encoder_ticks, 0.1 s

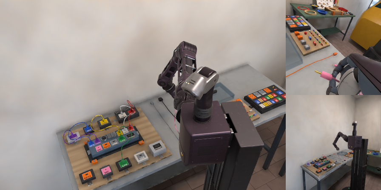R joints 34 112 -98 101 99 -62 -146, 17 -545 193, -16 -37 -92, -73 66 -14, 0, tips 14 31 90, 16 45 91, 5 38 53, -8 36 47, -18 35 43. Torso joints 851. Base. Camera 279 673 1311, -2 -76 -65, -100 7 -6
2436,3320,928,3198,3178,1339,388,0,14,31,90,16,45,91,5,38,53,-8,36,47,-18,35,43,851,0,0,2048

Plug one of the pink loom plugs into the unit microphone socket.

2454,3401,997,3255,3239,1274,391,0,16,43,84,18,34,84,5,37,53,-9,36,47,-18,34,43,851,0,0,2048
